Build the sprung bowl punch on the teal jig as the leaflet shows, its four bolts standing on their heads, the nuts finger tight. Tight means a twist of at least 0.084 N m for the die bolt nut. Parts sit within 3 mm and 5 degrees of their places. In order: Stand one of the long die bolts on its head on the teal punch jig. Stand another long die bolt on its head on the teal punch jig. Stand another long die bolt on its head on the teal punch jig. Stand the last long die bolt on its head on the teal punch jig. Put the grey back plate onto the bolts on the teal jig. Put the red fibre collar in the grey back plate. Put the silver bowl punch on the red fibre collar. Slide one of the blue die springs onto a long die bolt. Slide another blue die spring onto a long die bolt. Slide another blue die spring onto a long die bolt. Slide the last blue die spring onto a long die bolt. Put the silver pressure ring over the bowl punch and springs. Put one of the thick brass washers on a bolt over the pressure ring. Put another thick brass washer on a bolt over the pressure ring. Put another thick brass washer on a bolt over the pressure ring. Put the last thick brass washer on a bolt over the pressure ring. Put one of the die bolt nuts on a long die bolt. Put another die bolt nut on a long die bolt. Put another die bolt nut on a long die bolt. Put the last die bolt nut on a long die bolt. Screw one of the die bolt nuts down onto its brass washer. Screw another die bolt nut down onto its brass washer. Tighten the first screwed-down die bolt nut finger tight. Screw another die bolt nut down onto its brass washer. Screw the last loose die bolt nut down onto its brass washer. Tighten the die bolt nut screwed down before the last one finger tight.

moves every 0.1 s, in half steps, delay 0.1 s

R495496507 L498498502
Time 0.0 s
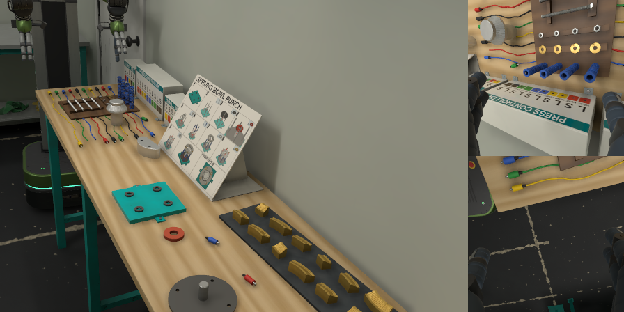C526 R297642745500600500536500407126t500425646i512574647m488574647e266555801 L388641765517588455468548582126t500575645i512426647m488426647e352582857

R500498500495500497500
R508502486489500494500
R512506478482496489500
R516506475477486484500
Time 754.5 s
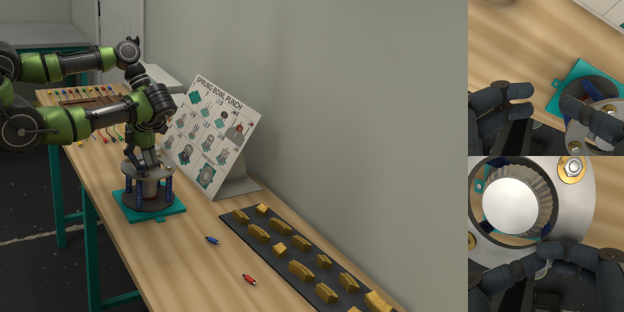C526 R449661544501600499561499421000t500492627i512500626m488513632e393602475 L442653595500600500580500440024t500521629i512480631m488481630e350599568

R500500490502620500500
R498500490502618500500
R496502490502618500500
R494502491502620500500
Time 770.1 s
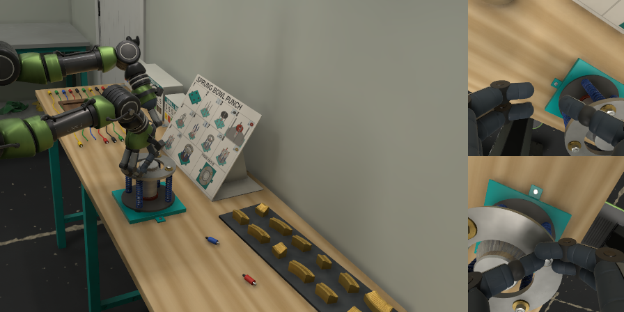C526 R449661542500600500446500416000t500490628i512499626m488512632e378607466 L442653595500600500580500440024t500521629i512480631m488481630e350599568

Rt500511493i500497498m500484491
Rt500504498i500499499m500494497
Rt500499500i500501500m500501500
Rt500498500i500502500m500502500
Rt500496500i500503500m500504500
Rt500495500i500505500m500505500
Rt500488501i500517503m500509500
R498498500t500488501i500517503m500509499
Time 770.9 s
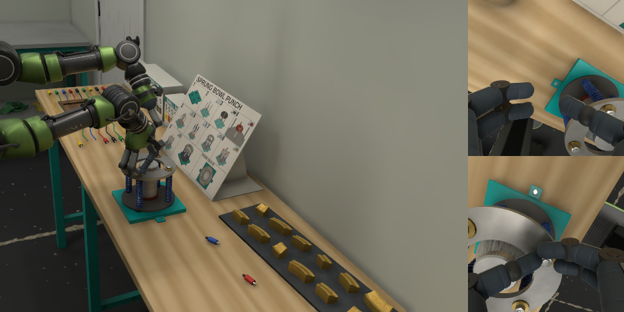C526 R449661542500600500446500416007t500486628i512503626m488516631e378607465 L442653595500600500580500440024t500521629i512480631m488481630e350599568

Rt500493501i500514503m500505499
Rt500500501i500507502m500500499
Rm500498500
Ri500502501
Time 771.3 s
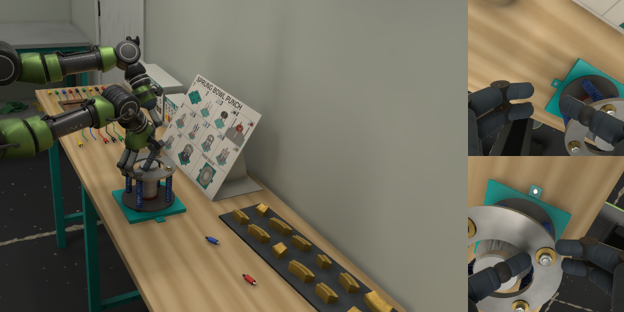C526 R449661542500600500446500416026t500477629i512519630m488522631e378607465 L442653595500600500580500440024t500521629i512480631m488481630e350599568

hold
Rm500499500
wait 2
R498498498500492500500
R498498498500484500500
R498500498500470500500
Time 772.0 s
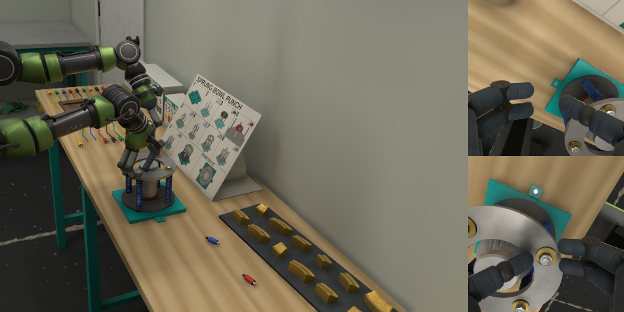C526 R449661542500600500448500414024t500479630i512520630m488520631e378607466 L442653595500600500580500440024t500521629i512480631m488481630e350599568

R498500500500460500500
R498500500500446500500
R498498502500434500500
R498498502500420500500
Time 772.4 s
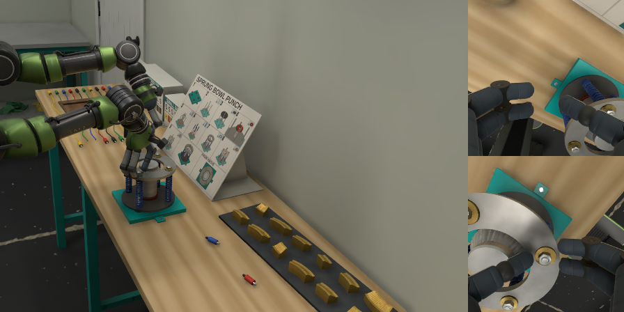C526 R449661542500600499471500404024t500479630i512520630m488520631e380606467 L442653595500600500580500440024t500521629i512480631m488481630e350599568

R499498504500408500500
R499498504500398500500
R499498504500392502500
R499498504500392502500
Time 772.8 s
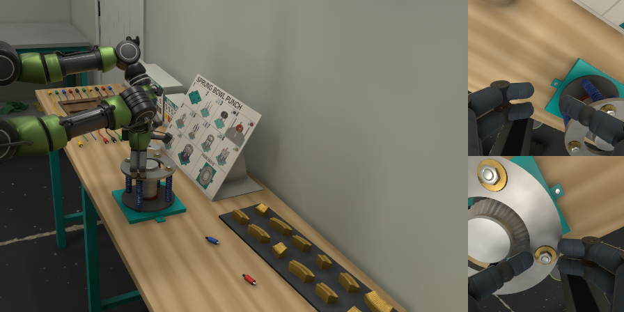C526 R448661543501600499525499403024t500479630i512520630m488520631e387604471 L442653595500600500580500440024t500521629i512480631m488481630e350599568

R499498504502398502500
R497498505502410500500
R496498503500424500500
R498498502500438500500
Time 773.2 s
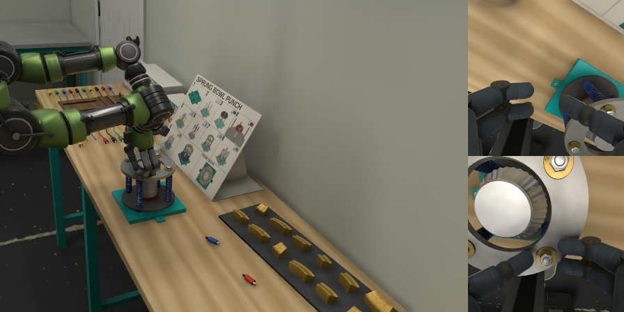C526 R448661544500600500574500433024t500479630i512520630m488520631e395601477 L442653595500600500580500440024t500521629i512480631m488481630e350599568

R498498500500448500500
R498498500500462500500
R498498500500474500500
R498498498498486500500
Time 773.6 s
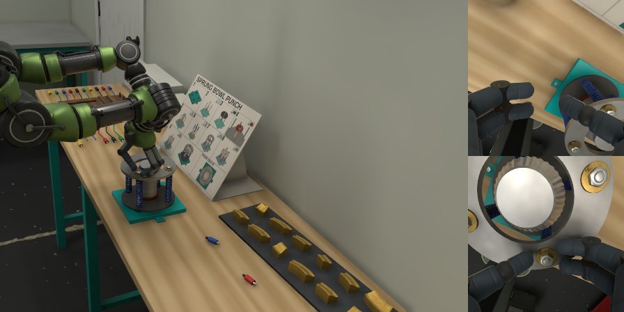C526 R448661544501600500590500457024t500479630i512520630m488520631e398599481 L442653595500600500580500440024t500521629i512480631m488481630e350599568

hold
R498498498500498500500
hold
hold
hold
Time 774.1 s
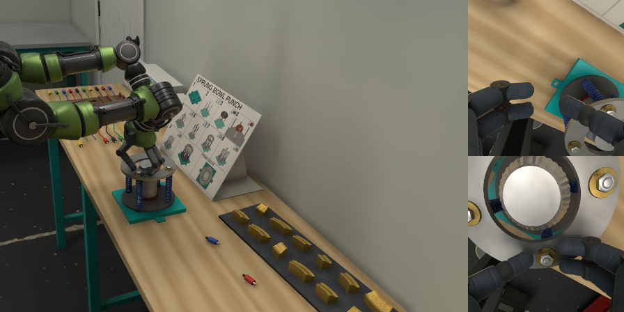C526 R448661544500600500592500462024t500479630i512520630m488520631e398598481 L442653595500600500580500440024t500521629i512480631m488481630e350599568

Rt500505500i500495500m500495500
hold
Rt500505500m500495500
Rt500505500i500495500m500495500
Rt500505500i500495500m500495500
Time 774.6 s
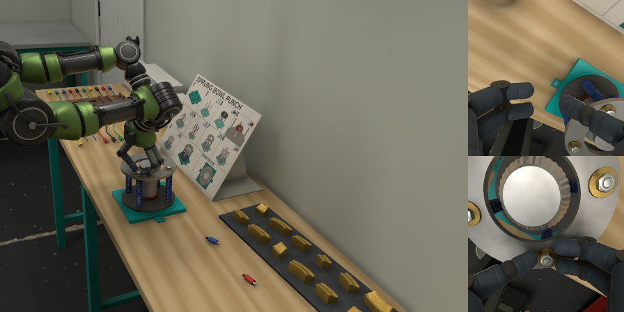C526 R448661544500600500592500461015t500484630i512515630m488515631e398598481 L442653595500600500580500440024t500521629i512480631m488481630e350599568

Rt500505500i500495500m500495500
Rt500505500i500495500m500495500
Rt500500499i500495500m500500499
Rt500500499i500495500m500500499
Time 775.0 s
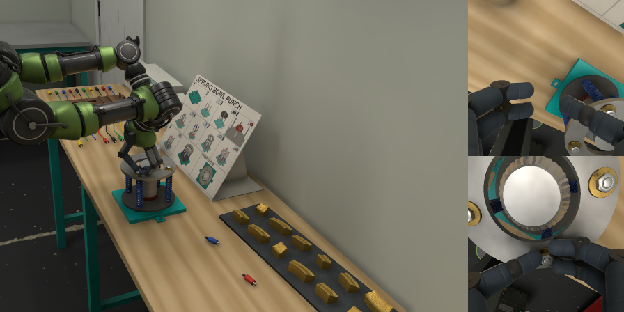C526 R448661544500600500592500461006t500488631i512509630m488512632e398598481 L442653595500600500580500440024t500521629i512480631m488481630e350599568

R500500498i500495500
Rt500508495i500497497m500493497
Rt500515490i500493494m500488494
Rt500519486i500490492m500484491
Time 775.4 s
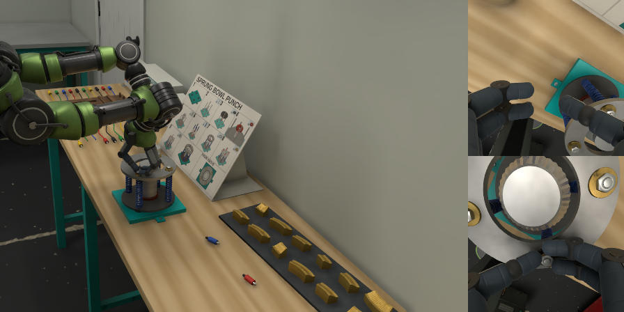C526 R448661544500600500592500461004t500488629i512504629m488513631e399598481 L442653595500600500580500440024t500521629i512480631m488481630e350599568

Ri500492495
Rt500518487i500496498
hold
hold
R502498498500538500500m500482490
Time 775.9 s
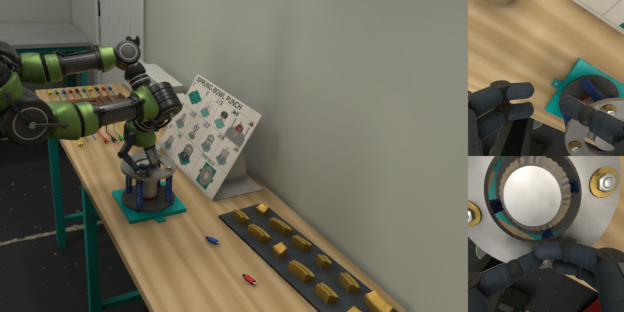C526 R448661544500600500592500461000t500489629i512499625m488513631e398598481 L442653595500600500580500440024t500521629i512480631m488481630e350599568

R503498495500578500500
R503498493500608500500
R503498491500618500500
R503498491502620500500
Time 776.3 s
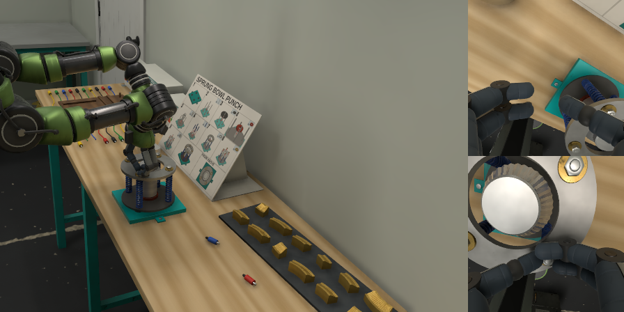C526 R449661544500600499561499421000t500489629i512499625m488513631e392602475 L442653595500600500580500440024t500521629i512480631m488481630e350599568

R502498489502620500500
R502498489502620500500
R502498489502620498500
R500498490502620498500
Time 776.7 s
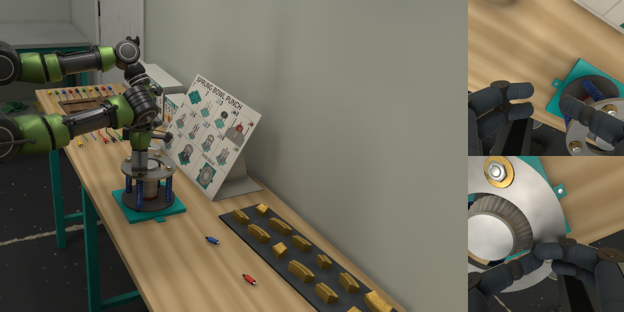C526 R448661543499600499496499400000t500489629i512499625m488512631e383606469 L442653595500600500580500440024t500521629i512480631m488481630e350599568

R500498488502614498500
R500498490504580497500t500515490i500496498m500483489
R499498492502544498500
hold
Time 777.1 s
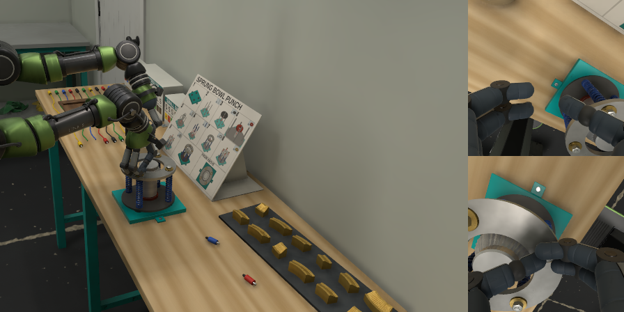C526 R449661543500600500448500415000t500492628i512499625m488512632e378607466 L442653595500600500580500440024t500521629i512480631m488481630e350599568

R499500492500504500500t500515490m500482488
hold
hold
Rt500515491
Rt500508496i500498499m500490495
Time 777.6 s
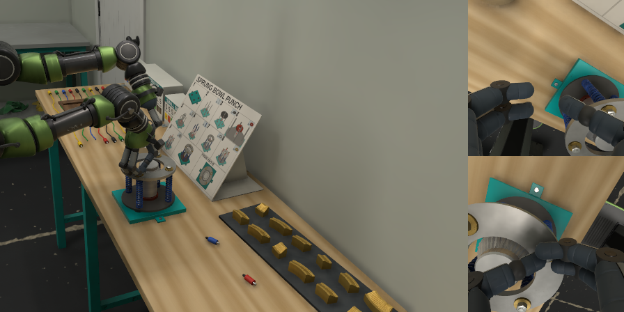C526 R449661543500600500446500416000t500492628i512499626m488512632e378607466 L442653595500600500580500440024t500521629i512480631m488481630e350599568

R501500492t500500499i500499500m500499500
Rt500498500i500501500m500502500
Rt500497500i500503500m500504500
Rt500496500i500505500m500505500
Rt500492500i500512501m500508499
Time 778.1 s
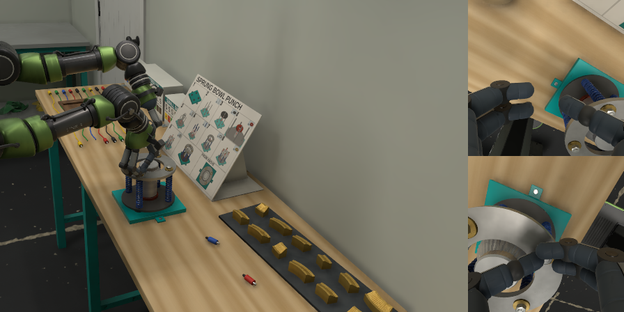C526 R449661542500600500446500416003t500488628i512501626m488515632e378607465 L442653595500600500580500440024t500521629i512480631m488481630e350599568

Rt500488501i500516504m500506499
Rt500489501i500515504
Rt500496501
Ri500506502
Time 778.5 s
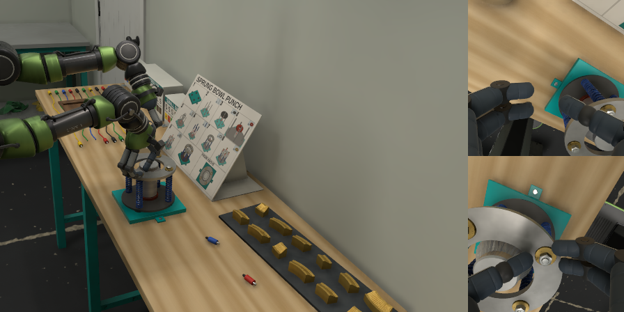C526 R449661542500600500446500416025t500477629i512517629m488520631e378607465 L442653595500600500580500440024t500521629i512480631m488481630e350599568

hold
hold
R498498498500492500500t500501500
R498498500500482500500
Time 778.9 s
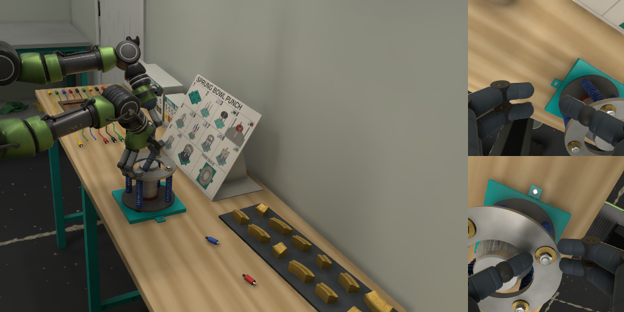C526 R449661542500600500447500415025t500478629i512520630m488520631e378607465 L442653595500600500580500440024t500521629i512480631m488481630e350599568

R498498500500470500500
R498500500500460500500
R498500500500446500500
R498500500500434500500
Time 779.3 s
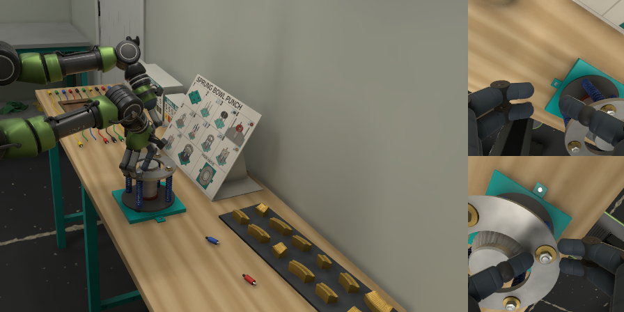C526 R449661542500600499466499406024t500479629i512520630m488520631e380607466 L442653595500600500580500440024t500521629i512480631m488481630e350599568

R498498502500420500500
R499498504500408500500
R499498504502398500500
R499498504502392500500
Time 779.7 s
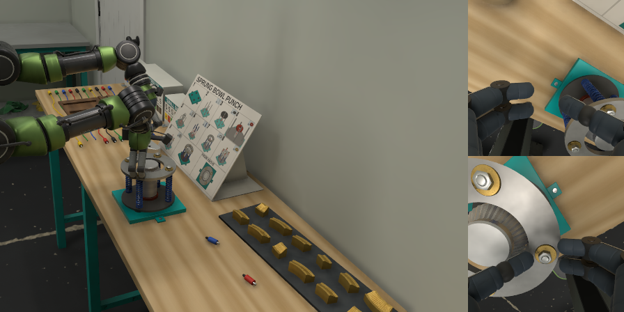C526 R448661543500600499517499401024t500479629i512520630m488520631e385605470 L442653595500600500580500440024t500521629i512480631m488481630e350599568

R499498504500392500500
R499498504500398500500
R499498504500410502500
R498498502500424502500
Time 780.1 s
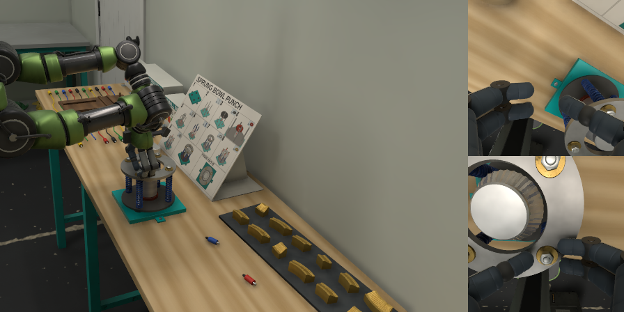C526 R449661543501600500570499429024t500479629i512520630m488520631e393602476 L442653595500600500580500440024t500521629i512480631m488481630e350599568

R498498502500438502500
R498498500500448500500
R498498500500462500500
R498498500500474500500
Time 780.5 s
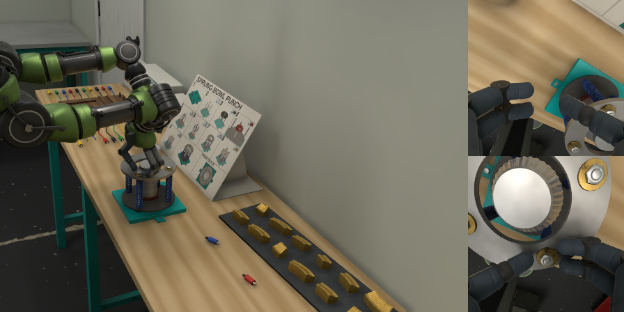C526 R449661544500600500590500456024t500479629i512520630m488520631e398599480 L442653595500600500580500440024t500521629i512480631m488481630e350599568

R498498500500486500500
hold
hold
hold
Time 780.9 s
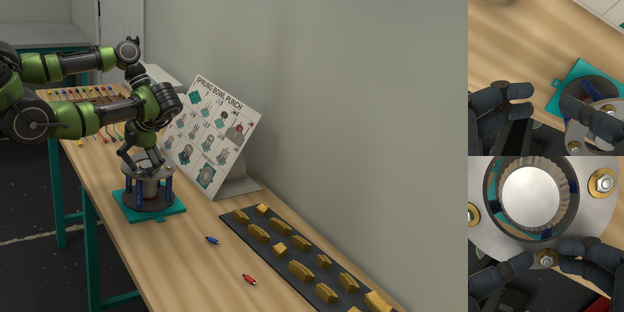C526 R449661544500600500592500461024t500479629i512520630m488520631e399598481 L442653595500600500580500440024t500521629i512480631m488481630e350599568

Rt500504500i500496500m500495499
Ri500495500
Rt500504500m500495499
Rt500504500i500495500m500495500
Rt500504500i500495500m500495500
Rt500504500i500495500m500495500
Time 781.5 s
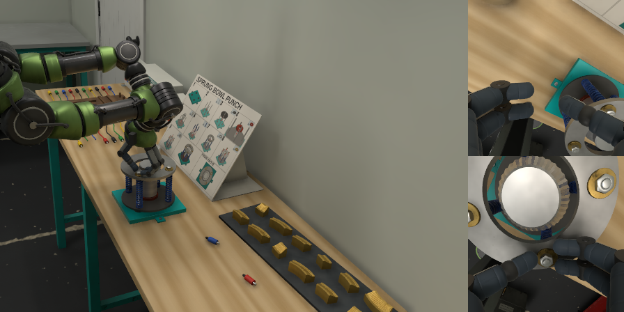C526 R449661544500600500592500461013t500484629i512514630m488514630e399598481 L442653595500600500580500440024t500521629i512480631m488481630e350599568

Rt500504500i500495500m500495500
R498500498t500502500i500495500m500501500
Rt500499500i500495500m500501500
Ri500495500
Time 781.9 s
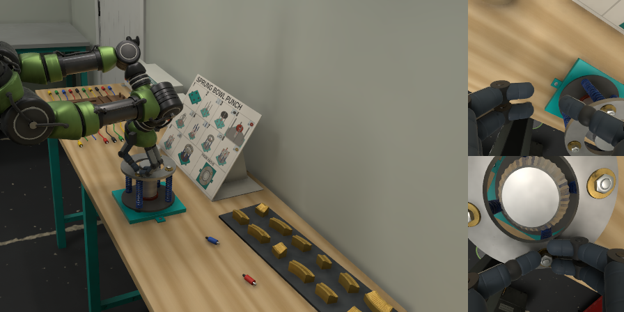C526 R449661544500600500592500461007t500487630i512508631m488513631e399598481 L442653595500600500580500440024t500521629i512480631m488481630e350599568

Rt500507496i500497497m500493497
Rt500514491i500493494m500488494
Rt500515490i500493494m500488493
Rt500515490m500487494
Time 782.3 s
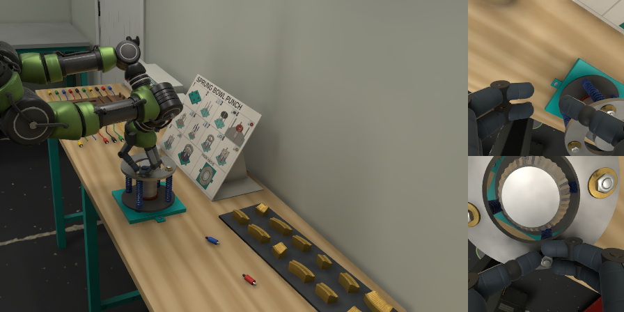C526 R448661544500600500592500461003t500487629i512502627m488513631e399598481 L442653595500600500580500440024t500521629i512480631m488481630e350599568

Rt500516488m500486492
Rt500517487i500497498m500484491
Ri500497499
Rt500518487m500483491
hold
hold
R500496498
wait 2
R502494498
hold
R502492498
hold
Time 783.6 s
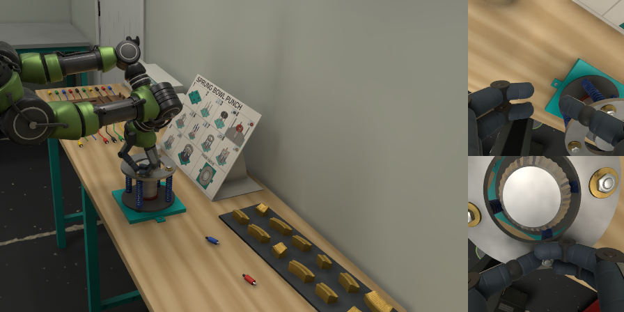C526 R448661544500600500592500461001t500488629i512498625m488513631e399598481 L442653595500600500580500440024t500521629i512480631m488481630e350599568

hold
R499496496t500515490i500496498m500483490
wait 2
R501500496500544500500m500482489
R503502493500588500500
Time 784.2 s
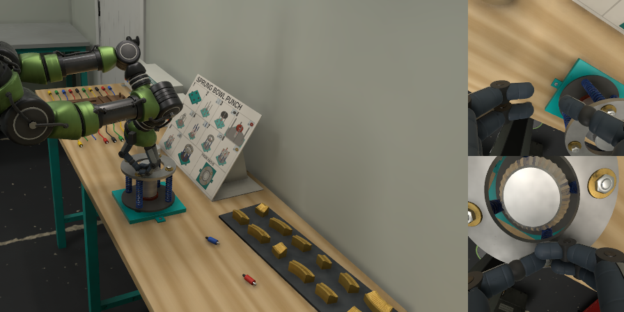C526 R448661544500600500592500461000t500491628i512498626m488512632e398599481 L442653595500600500580500440024t500521629i512480631m488481630e350599568

R503502491500622500500
R502500489500624500500
R501500492502590502500
R499500494502550500500
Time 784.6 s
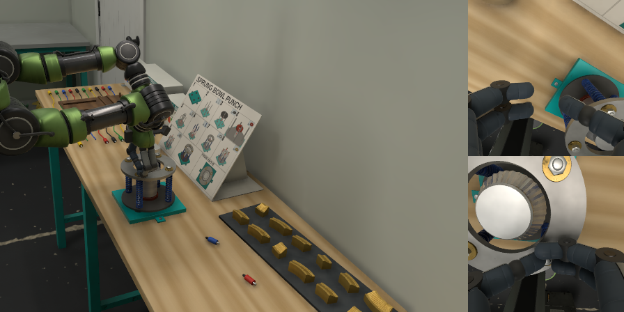C526 R449661544500600499550499414000t500491628i512498626m488512632e390603473 L442653595500600500580500440024t500521629i512480631m488481630e350599568

hold
R499502496i500495497m500480487 L500500498
hold
hold
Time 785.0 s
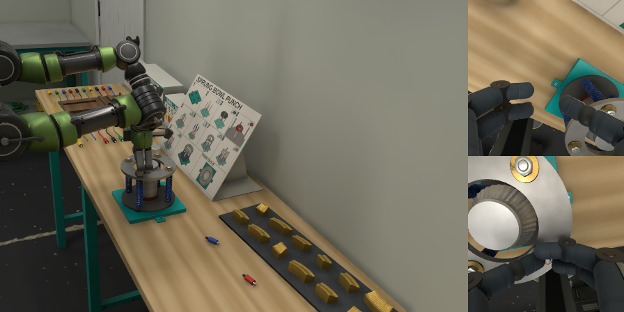C526 R449661543501600500538500408000t500491628i512498626m488513632e389604472 L442653595500600500580500440024t500521629i512480631m488481630e350599568

Rt500508495i500498498m500489494
Rt500501500i500501500m500499500
Rt500498500i500502500m500501500
Rt500497500i500503500m500503500
Rt500496500i500504500m500505500
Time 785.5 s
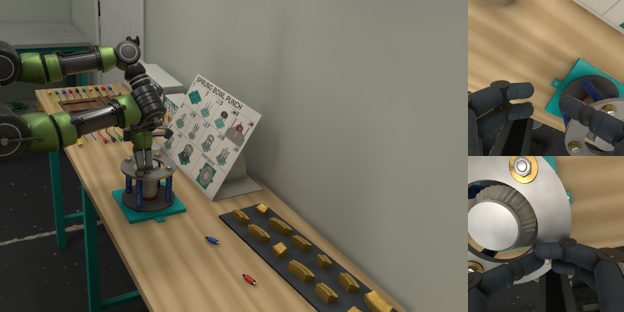C526 R449661543501600500538500407000t500489628i512499626m488513632e389604472 L442653595500600500580500440024t500521629i512480631m488481630e350599568

Rt500491501i500513502m500508500
Rt500487501i500517503m500506499
Rt500489501i500515504
Rt500497501i500510503m500501499
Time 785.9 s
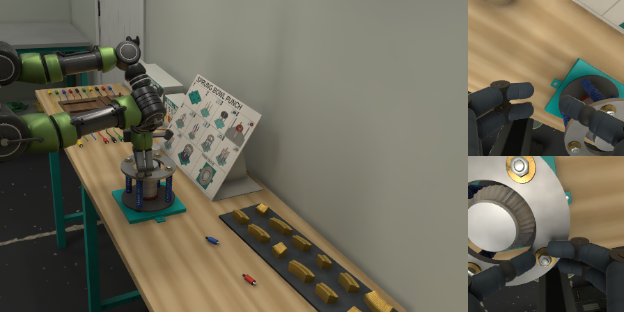C526 R449661543500600500538500407023t500477629i512514629m488520632e388604472 L442653595500600500580500440024t500521629i512480631m488481630e350599568

Rm500500499
Rt500503500i500503501
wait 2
R498498500500492500500
R498498500500484500500
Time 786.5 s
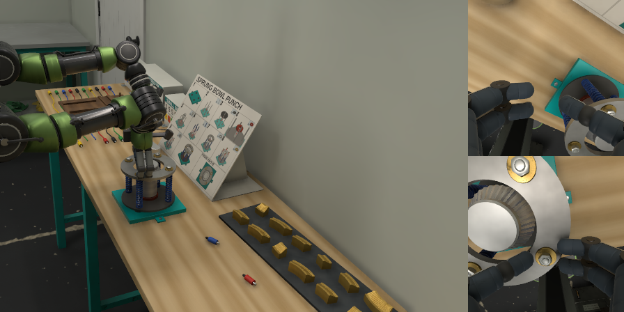C526 R449661543500600500538500407024t500479630i512520630m488520631e389604472 L442653595500600500580500440024t500521629i512480631m488481630e350599568

R498498500500472500500
R498498500500464500500
R498500500500460500500
R498500500500460500500
